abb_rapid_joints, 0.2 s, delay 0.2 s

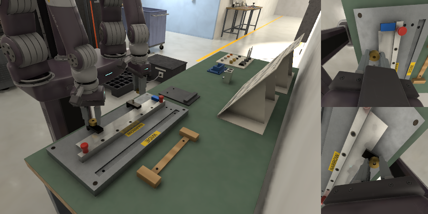R joints -11 8 26 128 0 17 -124, 310 -141 49, 0 0 -100, -70 -71 0, 27. L joints -21 4 27 124 -2 26 100, 312 95 79, 0 2 -100, 97 -23 0, 29. Torso joints 737. Base. Camera 798 -440 453, -48 69 -54, 80 60 5
T_ROB_R: MoveAbsJ [-10.9,8.5,26.3,128.3,-0.2,17.2,-124.3], vmax, fine, tool0;
T_ROB_R: g_MoveTo 27.2;
T_ROB_L: MoveAbsJ [-21.2,3.6,27.0,123.6,-1.9,26.2,99.8], vmax, fine, tool0;
T_ROB_L: g_MoveTo 29.0;
Set_torso [736.5];
Set_base [0.0,0.0,0.0];

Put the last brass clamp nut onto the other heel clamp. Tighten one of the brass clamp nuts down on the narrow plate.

T_ROB_R: MoveAbsJ [-10.9,8.5,26.3,128.3,-0.2,17.0,-124.4], vmax, fine, tool0;
T_ROB_R: g_MoveTo 0.0;
T_ROB_L: MoveAbsJ [-27.6,6.6,27.6,121.0,0.1,25.0,117.6], vmax, fine, tool0;
T_ROB_L: g_MoveTo 0.3;
Set_base [0.1,0.1,0.0];
